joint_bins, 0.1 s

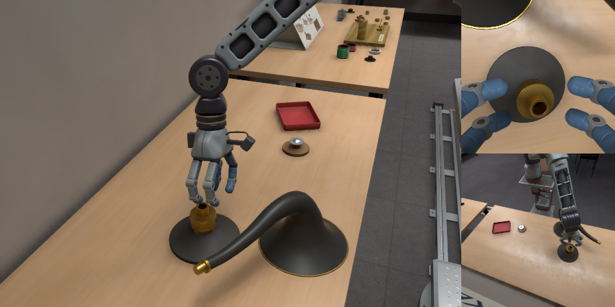R joints -34 63 66 20 49 -68, 771 463 122, -10 25 -96, 3 97 24, 56, tips 18 -36 137, 18 36 137, -18 36 136, -18 -36 137. Torso joints 534. Camera 478 1095 677, 31 -78 -54, -93 -36 -2

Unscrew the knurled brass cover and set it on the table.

125 133 117 112 135 151 114 128 128 128 128 128 128 128 128 128 128 128 128 128
